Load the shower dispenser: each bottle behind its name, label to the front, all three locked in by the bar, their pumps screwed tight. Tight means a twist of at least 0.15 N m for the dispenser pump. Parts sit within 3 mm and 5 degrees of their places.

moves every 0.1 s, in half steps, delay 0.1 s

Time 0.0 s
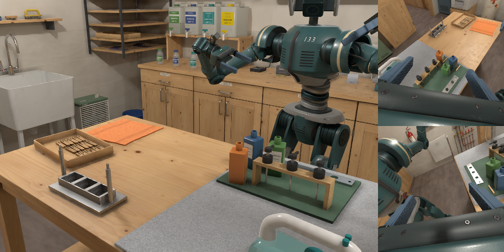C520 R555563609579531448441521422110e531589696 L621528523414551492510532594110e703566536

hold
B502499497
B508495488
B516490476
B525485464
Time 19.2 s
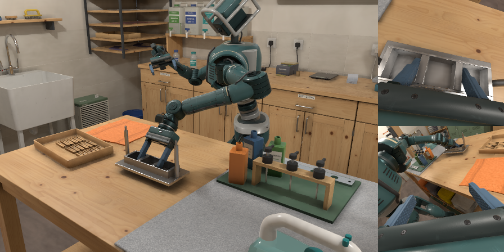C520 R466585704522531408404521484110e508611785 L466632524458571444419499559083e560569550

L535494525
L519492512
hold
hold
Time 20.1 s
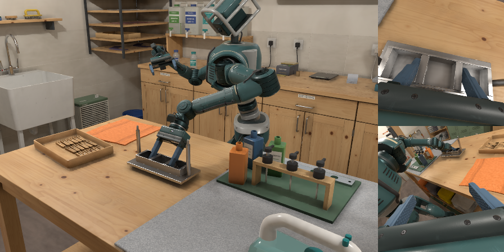C520 R466585705522532408404521484110e508611785 L474634529458571444419499559083e566568552

L501500504
L501500504
L501498504
L504500504497500500500e503506500
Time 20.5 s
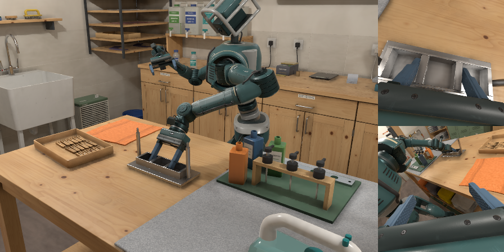C520 R466585705522532408404521484110e508611785 L473636529458571443419499559083e565568552

L503504503e500508500
L503510503
L503492503500500500500
hold
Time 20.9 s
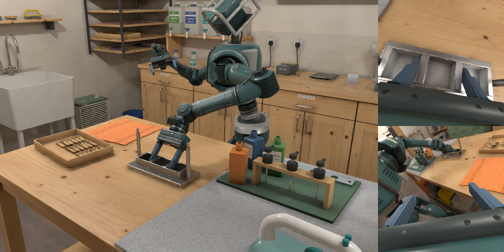C520 R466585705522531408404521484110e508611785 L474636529457570443419499559083e565569552

hold
hold
hold
hold
L503490503
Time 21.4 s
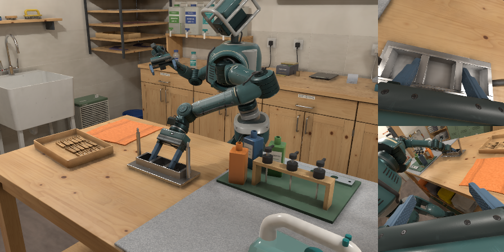C520 R466585705522532408404521484110e508611785 L474636529457570443419499559083e566569552

hold
hold
L503490503499500501500
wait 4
L503490503500500500516
L501498501
hold
hold
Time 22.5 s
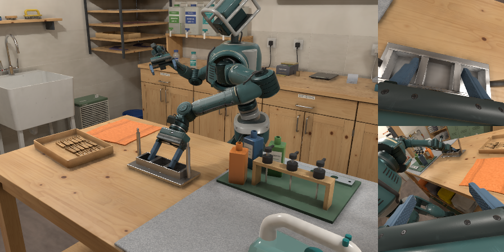C520 R466585705522531408404521484110e508611785 L473635529457570443419499559093e566569552

hold
hold
hold
hold
hold
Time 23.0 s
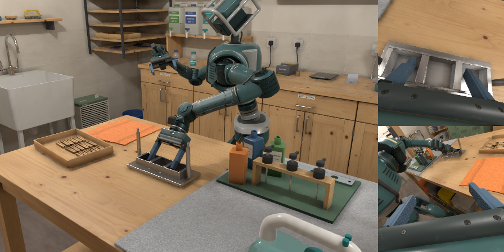C520 R466585705522531408404521484110e508611785 L474636529457570443419499559099e566569552

L500504500
L499504499501500499500
hold
L500500500
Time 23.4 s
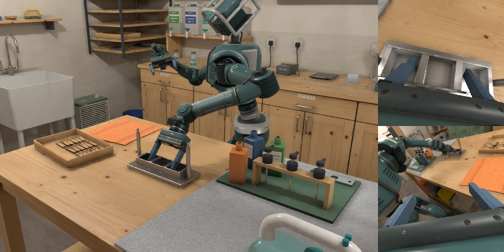C520 R466585705522531408404521484110e508611785 L474637529458571443419499559099e565569552

hold
hold
L501494499
L501484499
L500466500
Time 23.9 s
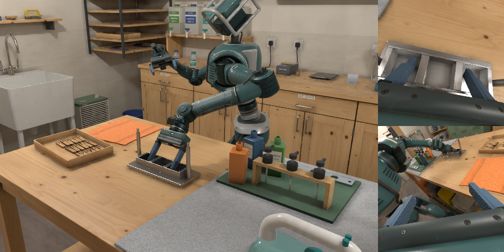C520 R466585705522531408404521484110e508611785 L474636529458571443419499559099e565569552

L500450500
L500450500
L500460500
L499476499
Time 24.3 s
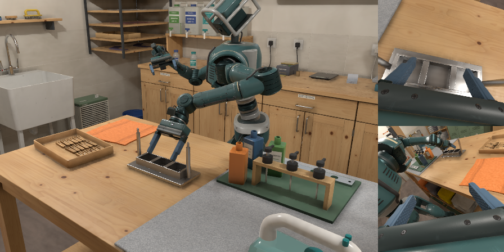C520 R466585705522531408404521484110e508611785 L474627529458571444419499559099e568567553

hold
L500498500
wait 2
B502498503
B506494510
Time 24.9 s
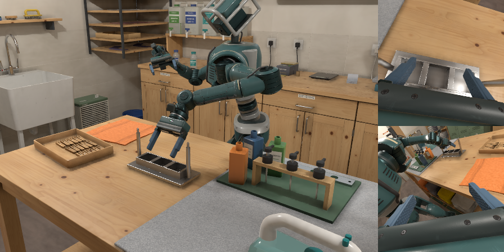C520 R466585705522531408404521484110e508611785 L474625529458571443419499559099e569567553

B512488519
B519483529
B525477538
B529473546
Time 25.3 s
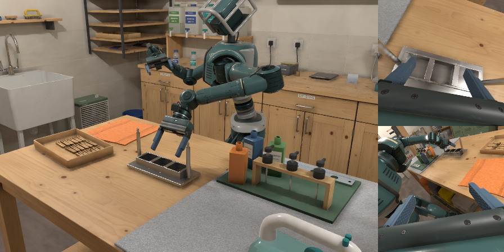C520 R460585705528531409405521478110e499611787 L479625530461571441416499554099e571567559

B533470553
B536468557
B539466560
B539465560
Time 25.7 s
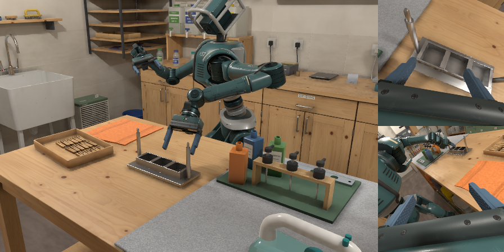C520 R444585703542531415409521464110e472611790 L491625534471571436408499540099e577567576

B539466560
B537467557
B534470554
B530473548
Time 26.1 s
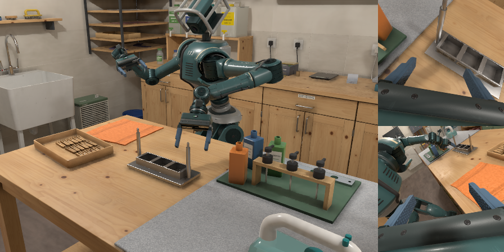C520 R427585699556531423417521448110e439611789 L502625540483571432403499524099e581567596

B525477541
B520481532
B514486523
B508492513
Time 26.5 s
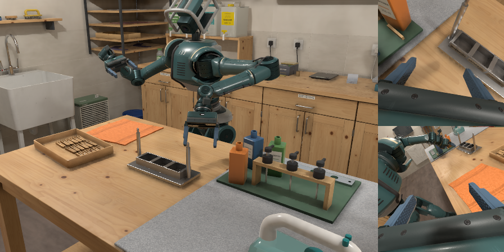C520 R417585695564531430423521439110e417611785 L509625545490571430401499513099e581567611

hold
hold
hold
hold
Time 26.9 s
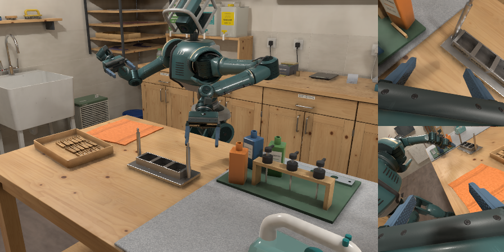C520 R416585694565531431424521438110e413611784 L511625546491571430401499511099e581567614

hold
L506494492500500500460
L515488483497498500460
L525478468496498501460
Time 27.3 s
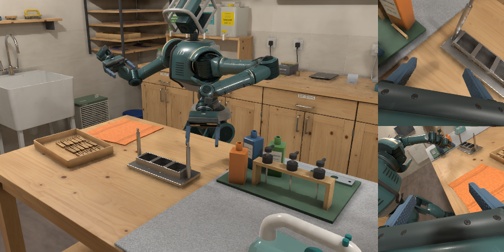C520 R416585694565531431424521438110e413611784 L511624545492571430401499511092e581566614

L534470457496496501460
L544460445494496500468
L552454435492494500500
L554452432492494500500
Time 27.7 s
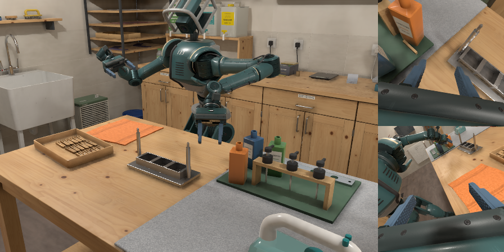C520 R416585694565531431424521438110e413611784 L519617535493568427400499508056e583565616

L554452432493494501500
L554452432493496501500e501502501
L554452432490496501500
L547456439492494500500
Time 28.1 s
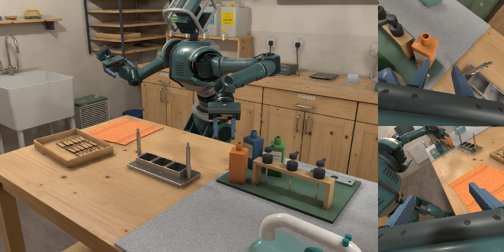C520 R416585694565531431424521438110e413611784 L531607521495564423400499505046e583564618

L540464449494494500500
L528472463
L519482477496498501500
L509492489
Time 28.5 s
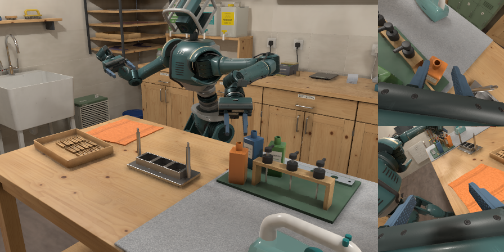C520 R416585694565531431424521438110e413611784 L538600511497561421400498502046e582563616

hold
L500500500
hold
L501502499
L503508494
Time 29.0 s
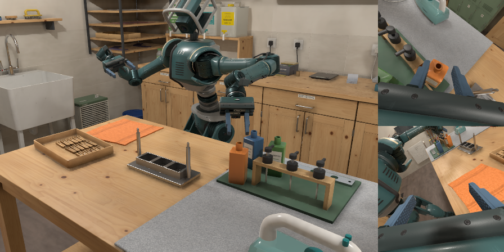C520 R416585694565531431424521438110e413611784 L539599510498560420400498501046e582563616

L503518492
L502530484500500497500
L502540479
L501536480
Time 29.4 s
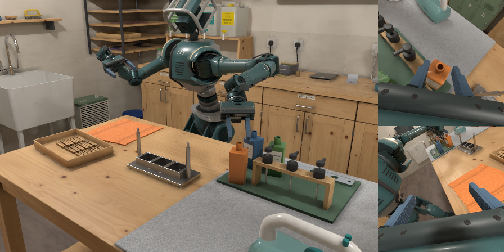C520 R416585694565531431424521438110e413611784 L540604508499560420400499501046e581564614

L502526484
L500514492
L502508496
hold
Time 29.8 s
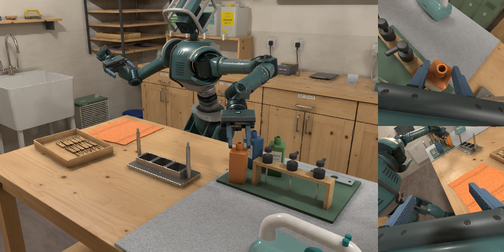C520 R416585694565531431424521438110e413611784 L540609505499560420400499501046e579565612

hold
L500500500500500500466
hold
hold
hold
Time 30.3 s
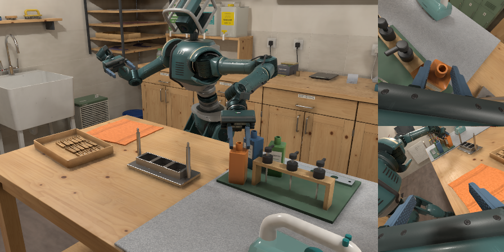C520 R416585694565531431424521438110e413611784 L540609505499560420400499501037e579565612

hold
L500500500
L500498500
L500490500
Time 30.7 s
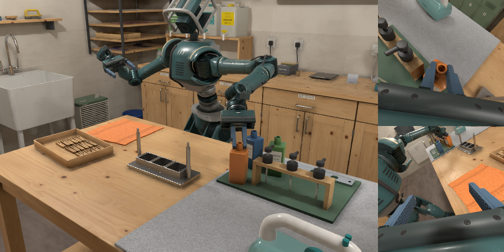C520 R416585694565531431424521438110e413611784 L540609505498560420400499501021e579565612

L500480500
L499464501
L499454501
L500456500
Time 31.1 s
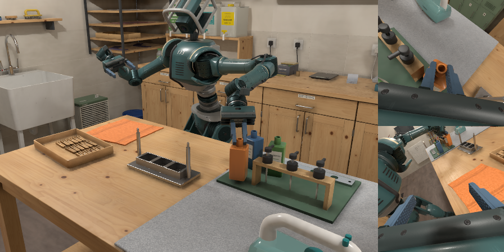C520 R416585694565531431424521438110e413611784 L540604505499561420400499501021e579564612

L501468501
L500484500
L500494500
hold
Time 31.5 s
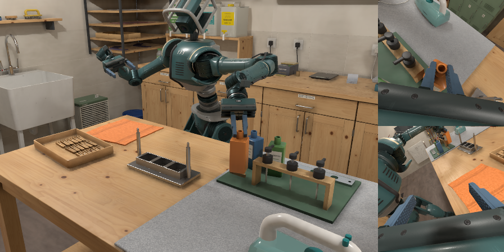C520 R416585694565531431424521438110e413611784 L540599505499560420400499501021e579563612

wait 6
L495496510499502501500
L489498521499506501500
L480498540500510500500e516504520
L473498556500512500500
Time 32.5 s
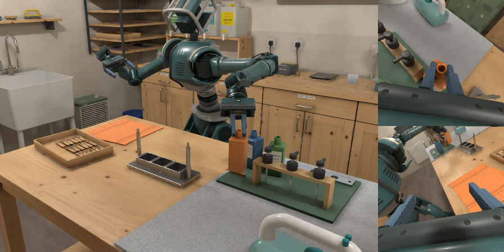C520 R416585694565531431424521438110e413611784 L539599506497560420400498503021e580563614

L462500571500516500500
L459500579500520500500
L459500577500518500500
L465500565500516500500
